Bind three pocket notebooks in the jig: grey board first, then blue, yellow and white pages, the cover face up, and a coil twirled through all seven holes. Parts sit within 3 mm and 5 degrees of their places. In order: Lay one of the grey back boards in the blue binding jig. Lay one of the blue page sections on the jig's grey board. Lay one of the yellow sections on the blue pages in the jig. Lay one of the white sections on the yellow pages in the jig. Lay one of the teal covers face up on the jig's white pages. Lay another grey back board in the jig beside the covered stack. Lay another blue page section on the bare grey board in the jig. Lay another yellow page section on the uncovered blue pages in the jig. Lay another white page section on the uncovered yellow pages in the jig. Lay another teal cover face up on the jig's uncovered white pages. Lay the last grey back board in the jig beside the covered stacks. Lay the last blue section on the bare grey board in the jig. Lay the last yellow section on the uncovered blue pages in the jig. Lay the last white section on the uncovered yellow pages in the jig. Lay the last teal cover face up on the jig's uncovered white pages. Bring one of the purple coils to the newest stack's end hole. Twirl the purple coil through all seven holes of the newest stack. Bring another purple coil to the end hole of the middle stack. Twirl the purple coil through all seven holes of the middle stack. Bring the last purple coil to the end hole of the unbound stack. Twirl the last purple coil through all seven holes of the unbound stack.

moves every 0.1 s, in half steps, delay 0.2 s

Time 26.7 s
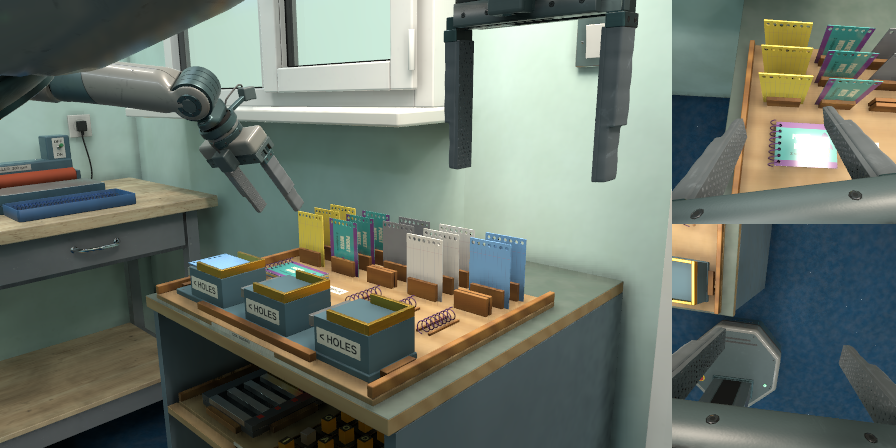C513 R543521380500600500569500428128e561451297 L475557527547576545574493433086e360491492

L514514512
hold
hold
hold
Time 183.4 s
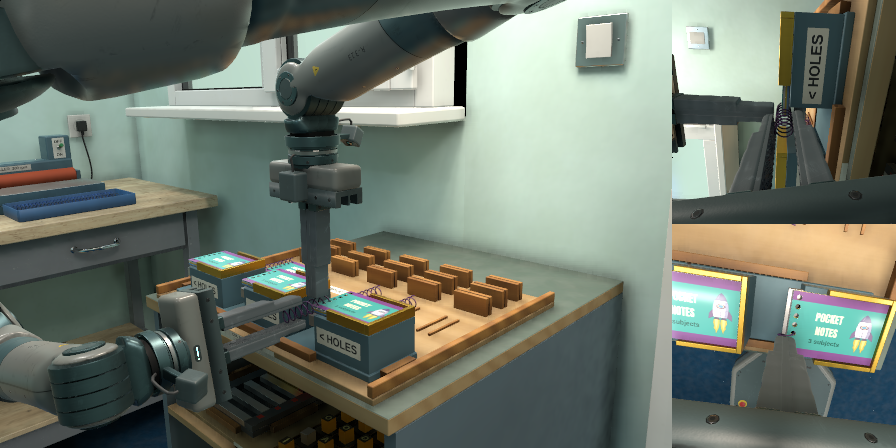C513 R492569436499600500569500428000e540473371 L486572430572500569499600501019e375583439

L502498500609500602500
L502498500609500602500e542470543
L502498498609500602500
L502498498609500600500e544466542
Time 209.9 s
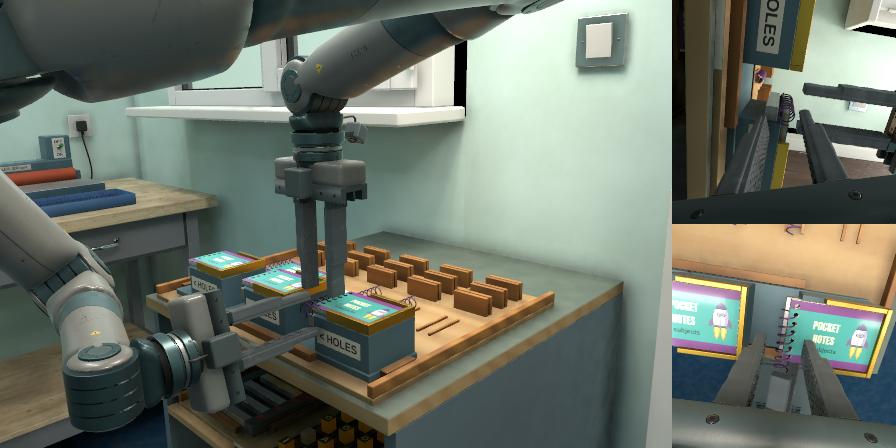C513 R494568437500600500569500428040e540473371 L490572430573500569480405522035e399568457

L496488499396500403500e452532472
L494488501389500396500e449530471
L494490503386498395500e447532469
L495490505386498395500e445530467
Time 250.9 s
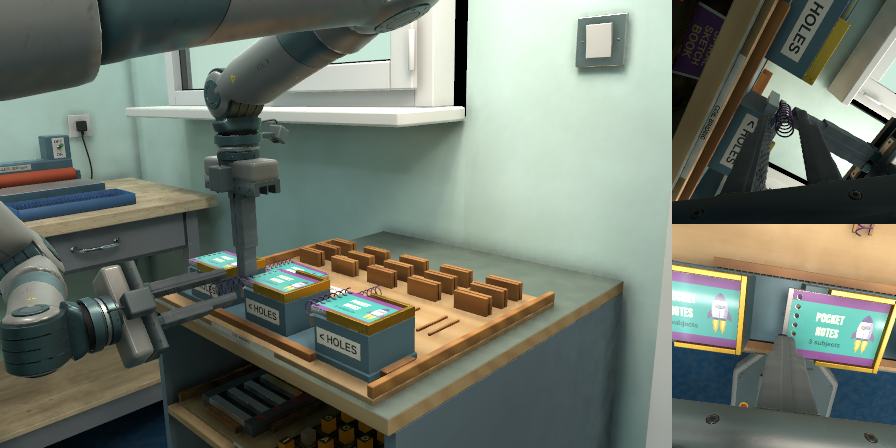C513 R465570465501600500569500427000e512473400 L458572458572501569447436556029e364572482

L499498496386498393500
L500498498386498393500e457526468
L498498498386498393500
L498498498386500393500e459522467
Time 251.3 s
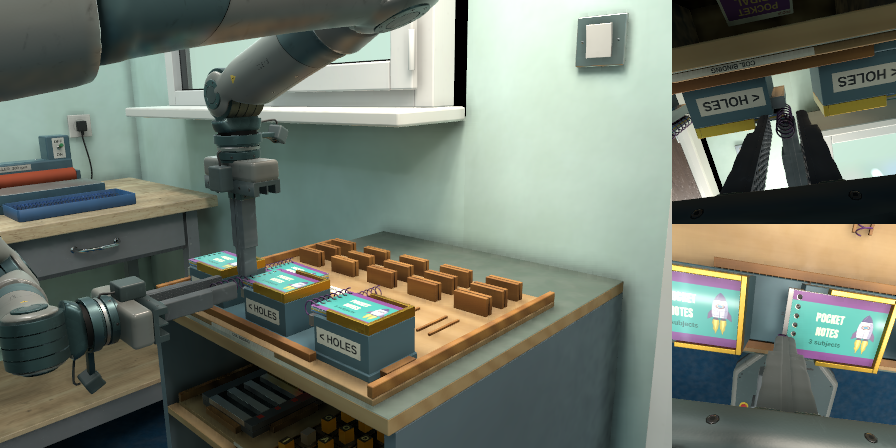C513 R465570465501600500569500427000e512473400 L458572458572501569432518571029e356577477

L498500498386500393500
L500498498386500393500e463520467
L500498498384498393500
L500498498384498393500e466520462
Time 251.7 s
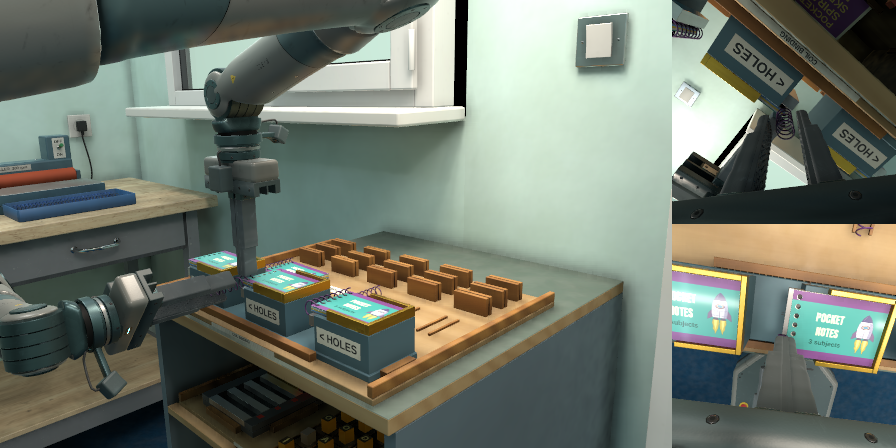C513 R465570465501600500569500427000e512473400 L458572458573501569465586536029e349581471

L500498498384500393500
L500498498386500393500e468518462
L500498498386500393500
L500498498386500393500e472516459
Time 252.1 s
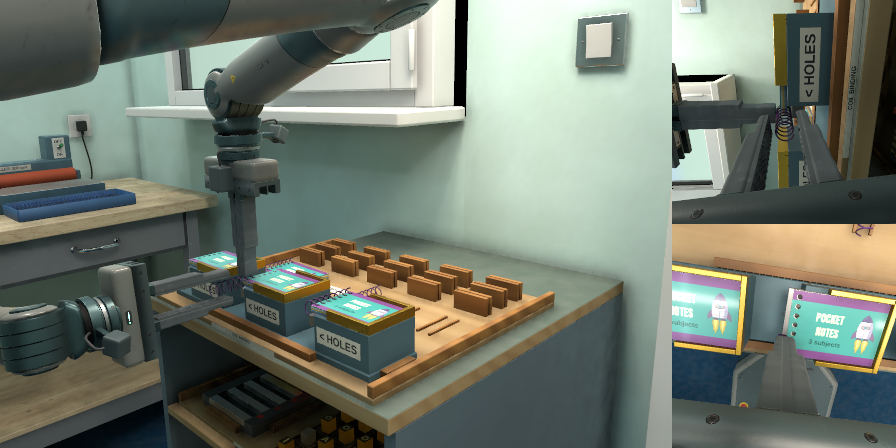C513 R465570465501600500569500427000e512473400 L458572458573501568523594475029e344584464

L499498496384500393500
L497498496384500393500e474514457
L497500496384500393500
L498498498386500393500e476514457
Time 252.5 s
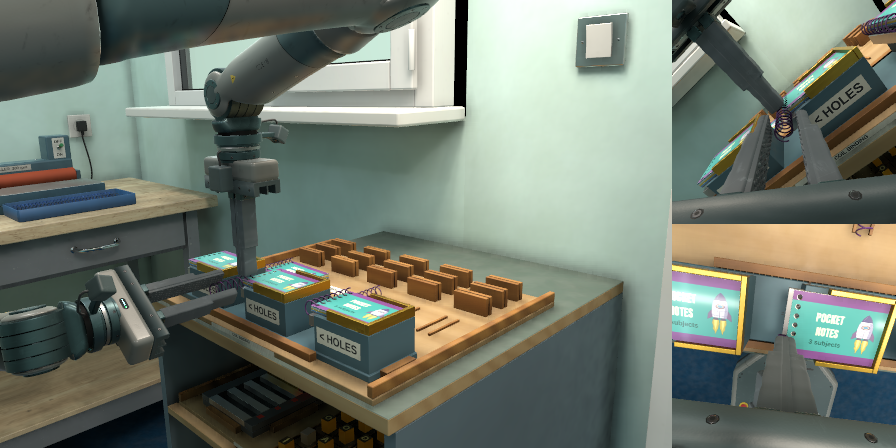C513 R465570465501600500569500427000e512473400 L458572458573500568564535432029e339587457

L500498500386500393500
L500498498384500393500e482514454
L500500498384500395500
L498498498384500395500e481512450
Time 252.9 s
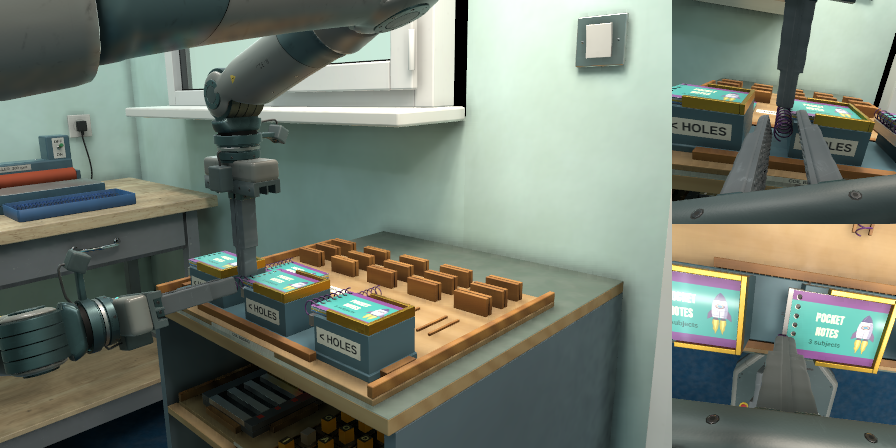C513 R465570465501600500569500427000e512473400 L458572458573499568559451436029e335590449

L498498498386500393500e483510448
L498498498405498410500
L498500498437500442500
L500498498470500472500
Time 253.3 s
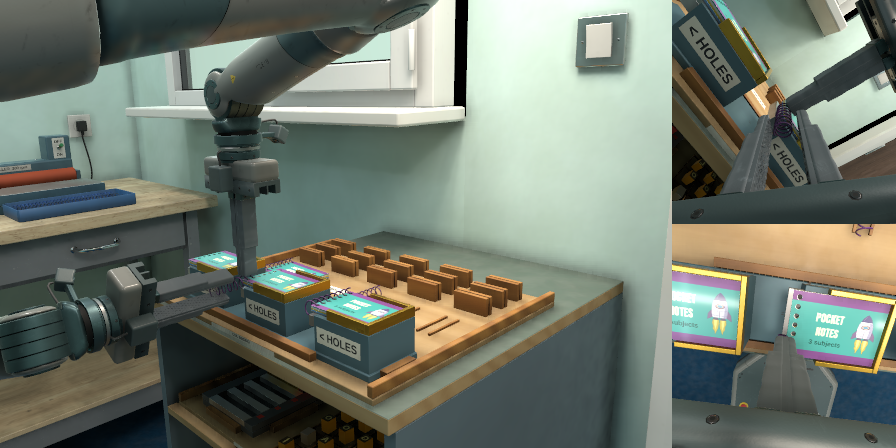C513 R465570465501600500569500427000e512473400 L458572458573500569513402486029e332592440

hold
hold
hold
L500498498500500500489
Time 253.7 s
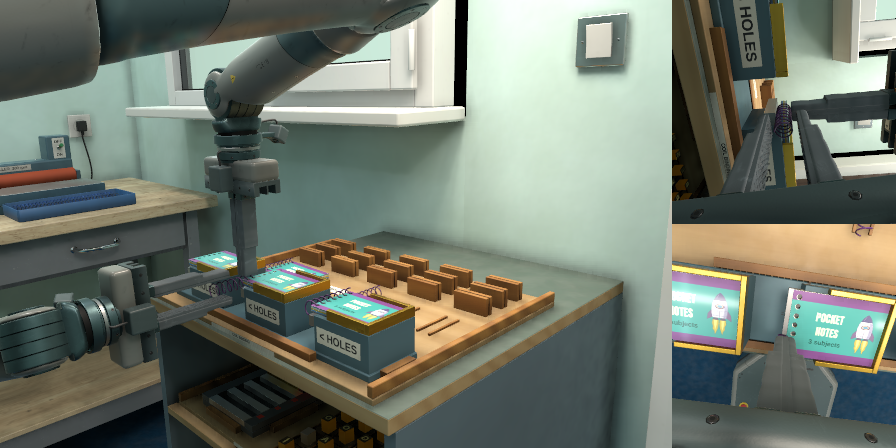C513 R465570465501600500569500427000e512473400 L458572458573500569495400505029e331592438

hold
hold
hold
L500498498504500501500
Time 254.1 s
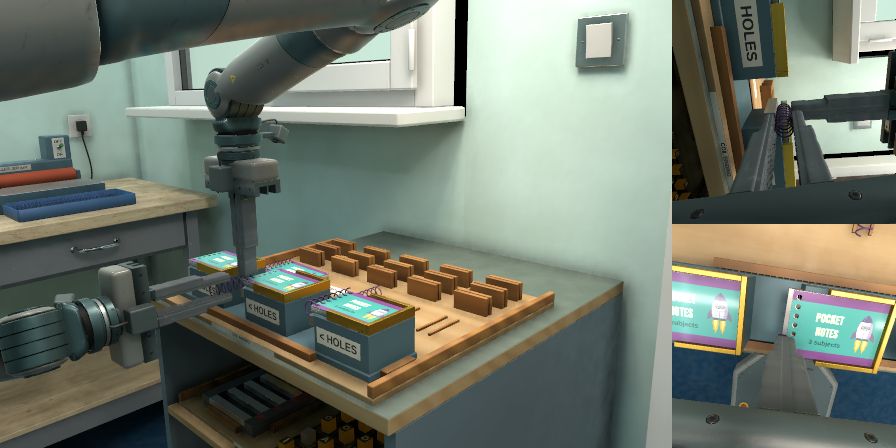C513 R465570465501600500569500427000e512473400 L458572458573500569495400505019e331592438

R500494498 L500498498518500516500
R500490498 L500498500539498533500e509496523
R500488498 L500498500565498558500
L500498500585498577500e520492542
L500498498599498591500e522492545
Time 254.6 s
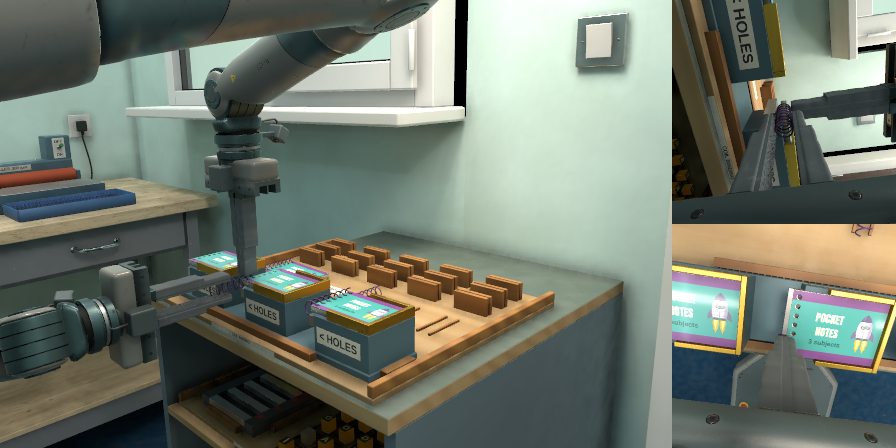C513 R465569465501600500569500427000e512473400 L458572458572499569505400493019e332592441

L500498500606498596500
L500498500609498600500e523488551
L502498500609498600500
L502498498609500600500e524482553
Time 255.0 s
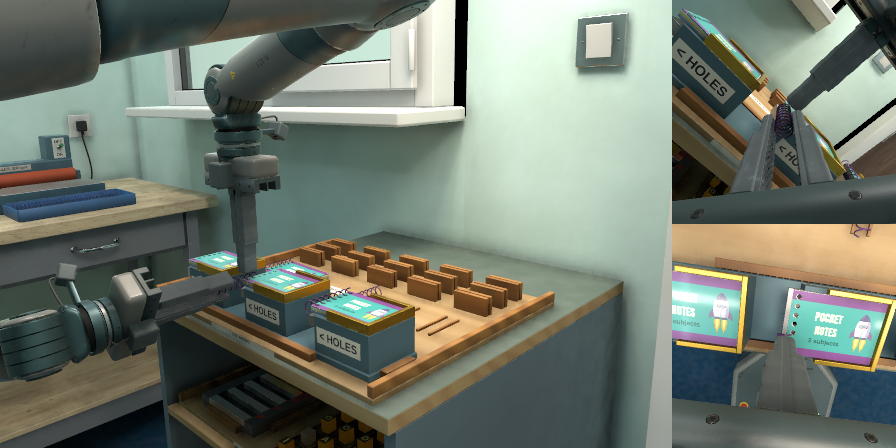C513 R465569465501600500569500427000e512473400 L458572458572498569549431447019e335590448

L502500500609500600500
L502498500609500600500e524480555
L502498500609500600500
L500498498609500600500e527480551
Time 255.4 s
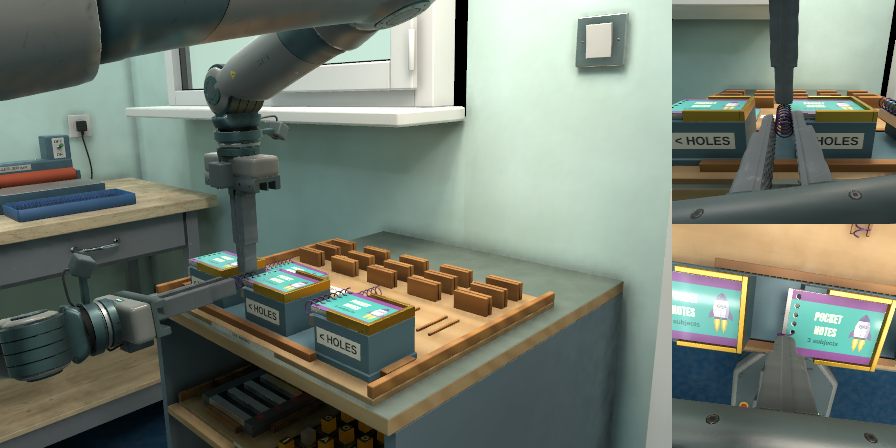C513 R465568465501600500569500427000e512473400 L458572459573497568568506427019e338587456

L500500498609500602500
L500498500609500602500e533478548
L502498500609500600500
L502498500609500600500e537478545
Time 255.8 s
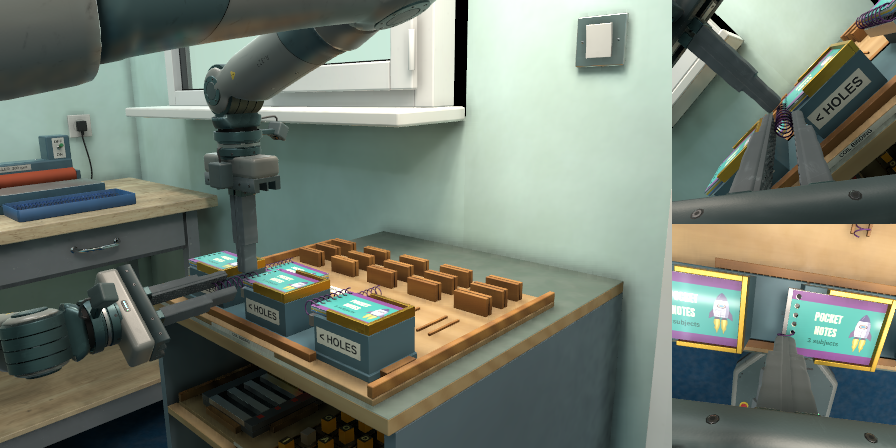C513 R465569465501600500569500427000e512473400 L459572459574499567544577453019e341584463

L502500500609500600500
L502498500609500600500e542478543
L502500500609500600500
L502498500609500600500e546476540
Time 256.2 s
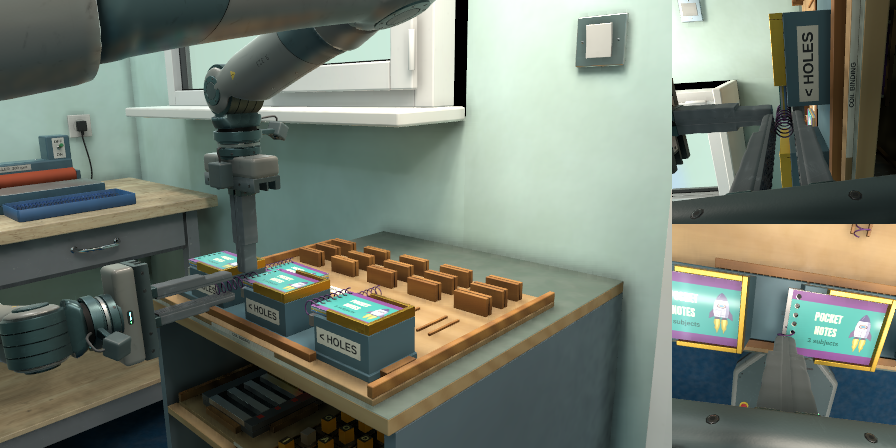C513 R465569465501600500569500427000e512473400 L459572459574500567492599509019e347581470

L500498500609500602500
L500498498609500602500e549474536
L500498498609500602500
L502498500609500600500e553472535
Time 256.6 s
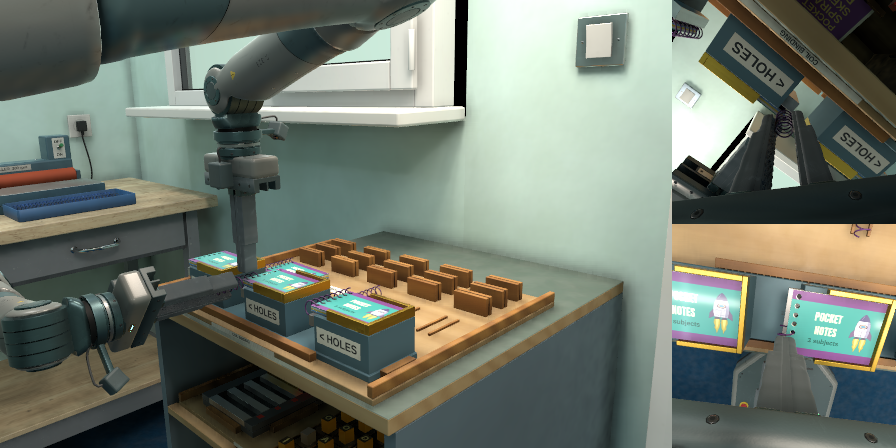C513 R465568465501600500569500427000e512473400 L459572459573502568444559558019e354578476

L502498500609500600500
L502498500609500600500e557468532
L500498500609500600500
L502498500607500600500e559464532
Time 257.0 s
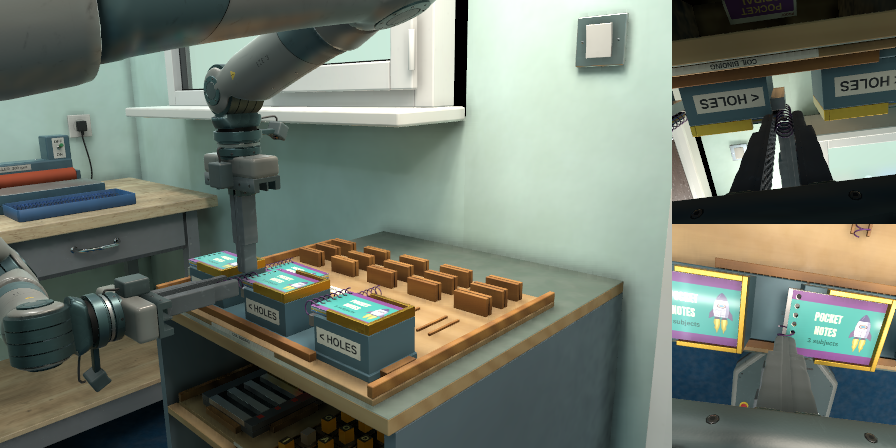C513 R465569465501600500569500427000e512473400 L459572460572502569432482571019e362573481

R498502498 L502498500605500599500
R498506498 L502496500586500581500e537478517
R500508498 L500498500563500560500e511494505
R500506498 L500498498537500535500
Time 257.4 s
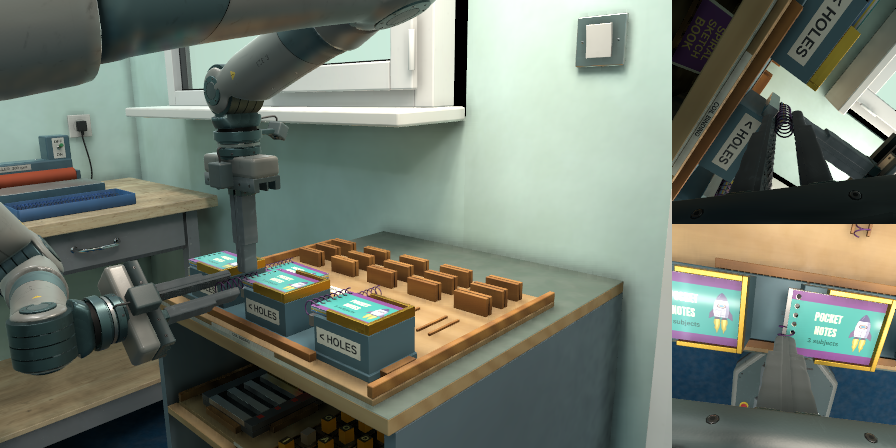C513 R465569465501600500569500427000e512473400 L460572460571501570462417540019e370568486

L498498498
hold
hold
hold
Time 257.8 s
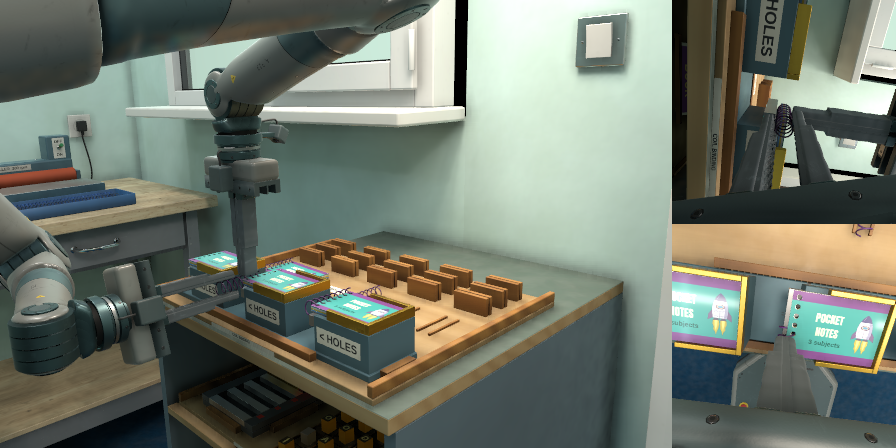C513 R465570465501600500569500427000e512473400 L460572460571500570481404520019e370569486

hold
L500498498500500500510
hold
hold
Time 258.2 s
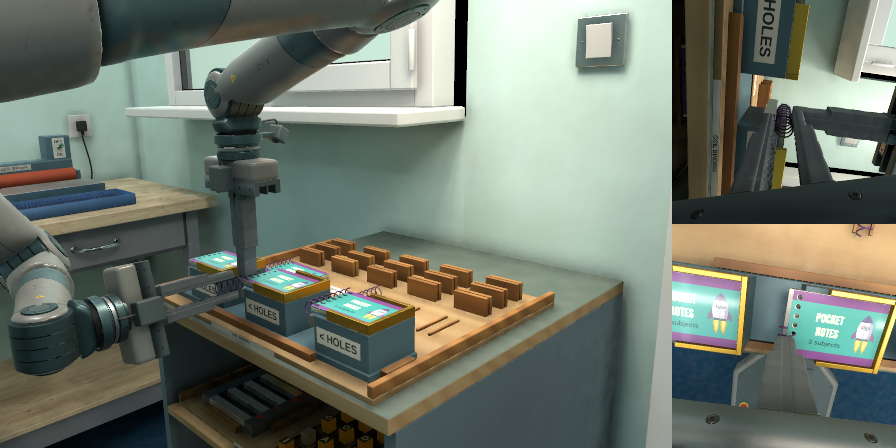C513 R465570465500600500569500427000e512473400 L460572460571500570481404520030e370569486

hold
L500498498481500482500
L499498496448498449500
L499498496418498419500
L497498496399498401500e449534467
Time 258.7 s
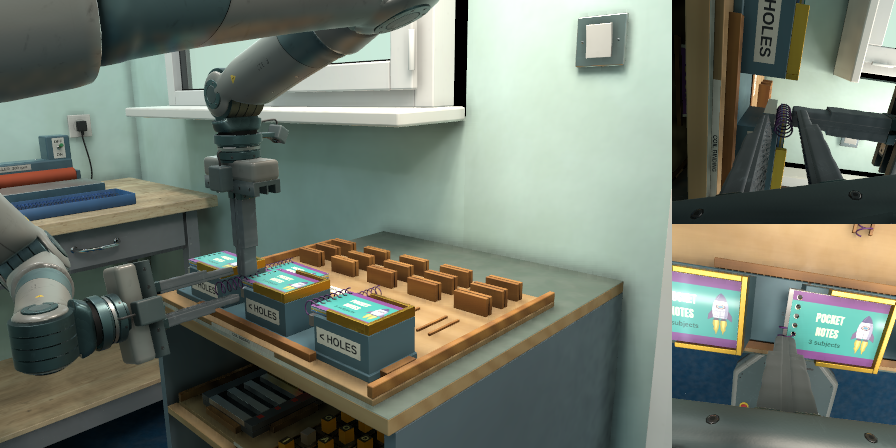C513 R465570465500600500569500427000e512473400 L460572460571501570477406524029e368570485

L498498498392500394500
L500498498388500392500e451528468
L499498496388500390500
L499498496388500390500e457526466
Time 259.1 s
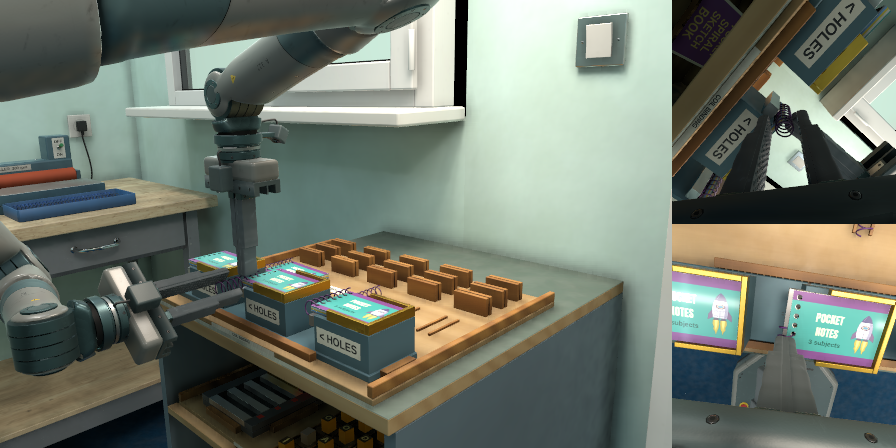C513 R465570465501600500569500427000e512473400 L460572460571501570437455563029e360575479

L499500496388500390500
L500498498388500390500e461524465
L500500498386500391500
L498498498386500391500e465522463
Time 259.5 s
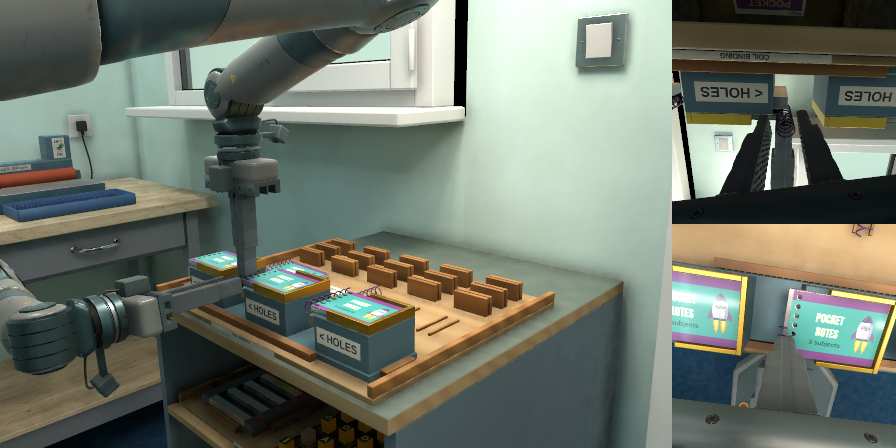C513 R465570465500600500569500427000e512473400 L460572460571501570435539566029e353580473

L497498496386500393500
L499496496388498392500e468520460
L499498496386498393500
L499498496386498393500e470518458
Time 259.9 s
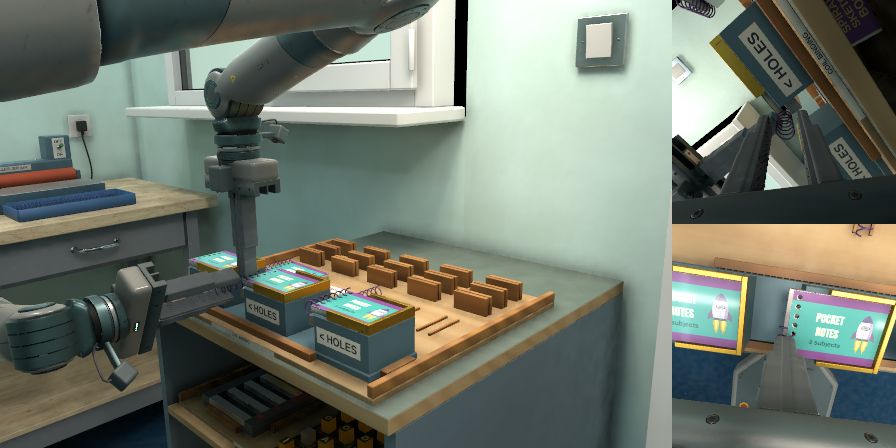C513 R465570465500600500569500427000e512473400 L459572460572501569479595521029e347584466

L500500498386500391500
L500498498388500390500e470516460
L498498498386500393500
L497498496386500393500e474516455
